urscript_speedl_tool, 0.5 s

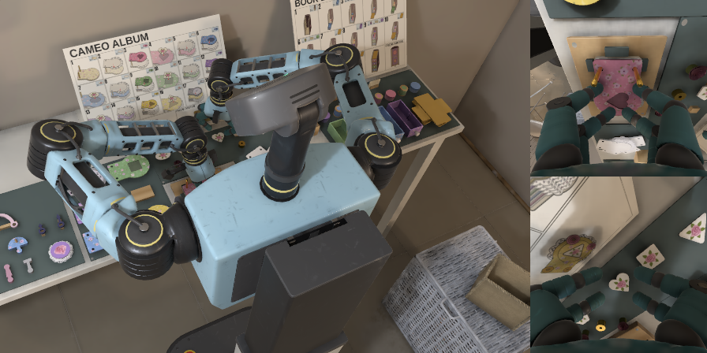R 12 1178 1022, 2 100 8, 97 0 -24, 33, tips 19 -25 109, 19 25 110, -19 25 109, -19 -25 109. L -17 1166 817, 18 98 9, -45 0 89, 37, tips 19 26 131, 19 -28 131, -19 -12 127, -19 12 127. Base. Camera 1204, 10 80 59, 99 -12 0

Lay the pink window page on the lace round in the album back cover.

speedl(in_tool([-0.003, 0.002, 0.037, 0.00, 0.00, 0.00]), a=5) # right
rq_move(179) # right
set_thumb([0.000, 0.000, 0.000]) # right
set_index([0.000, 0.000, 0.000]) # right
set_middle([0.000, 0.000, 0.000]) # right
set_ring([0.000, 0.000, 0.000]) # right
speedl(in_tool([-0.002, 0.000, -0.016, 0.00, 0.00, 0.00]), a=5) # left
rq_move(143) # left
set_thumb([0.000, 0.029, 0.002]) # left
set_index([0.000, -0.035, 0.006]) # left
set_middle([0.000, -0.031, 0.003]) # left
set_ring([0.000, 0.030, 0.003]) # left
set_base([0.000, 0.000, 0.000])
